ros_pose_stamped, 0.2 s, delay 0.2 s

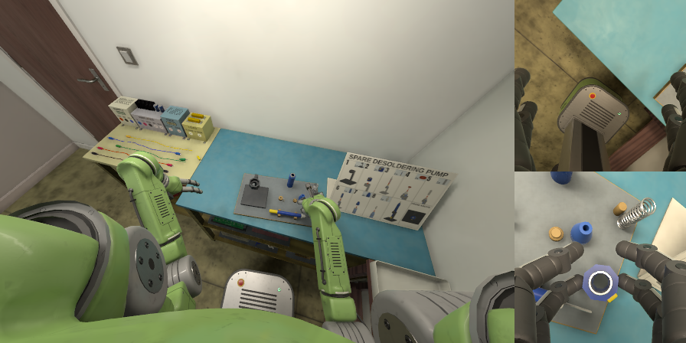R 478 -176 94, 57 -6 -82, 37 -87 32, 29, tips 18 -23 147, 18 23 147, -18 24 147, -18 -24 147. L 370 361 187, 18 -2 -98, 60 -79 13, 126, tips 18 74 147, 18 -74 147, -18 -74 147, -18 74 147. Base. Camera 103 11 807, 57 9 -82, 15 -99 0
right_pose: {position: {x: 0.4778, y: -0.1763, z: 0.0942}, orientation: {x: 0.926, y: 0.230, z: 0.282, w: 0.102}}
right_gripper: {position: 0.0293}
right_thumb: {thumb_x: 0.0184, thumb_y: -0.0226, thumb_z: 0.1466}
right_index: {index_x: 0.0184, index_y: 0.0227, index_z: 0.1467}
right_middle: {middle_x: -0.0184, middle_y: 0.0239, middle_z: 0.1468}
right_ring: {ring_x: -0.0184, ring_y: -0.0238, ring_z: 0.1467}
left_pose: {position: {x: 0.3701, y: 0.3606, z: 0.1871}, orientation: {x: 0.943, y: 0.320, z: 0.081, w: 0.040}}
left_gripper: {position: 0.1261}
left_thumb: {thumb_x: 0.0184, thumb_y: 0.0740, thumb_z: 0.1466}
left_index: {index_x: 0.0184, index_y: -0.0741, index_z: 0.1465}
left_middle: {middle_x: -0.0184, middle_y: -0.0741, middle_z: 0.1465}
left_ring: {ring_x: -0.0184, ring_y: 0.0741, ring_z: 0.1465}
base: {forward: 0.0000, left: 0.0000, turn_left: 0.000}

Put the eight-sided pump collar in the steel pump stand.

right_pose: {position: {x: 0.4804, y: -0.1550, z: 0.1223}, orientation: {x: 0.816, y: 0.499, z: 0.219, w: 0.193}}
right_gripper: {position: 0.0295}
right_thumb: {thumb_x: 0.0184, thumb_y: -0.0226, thumb_z: 0.1470}
right_index: {index_x: 0.0184, index_y: 0.0222, index_z: 0.1470}
right_middle: {middle_x: -0.0184, middle_y: 0.0168, middle_z: 0.1447}
right_ring: {ring_x: -0.0184, ring_y: -0.0168, ring_z: 0.1446}
left_pose: {position: {x: 0.3699, y: 0.3605, z: 0.1872}, orientation: {x: 0.943, y: 0.320, z: 0.082, w: 0.040}}
base: {forward: -0.0001, left: 0.0001, turn_left: 0.000}
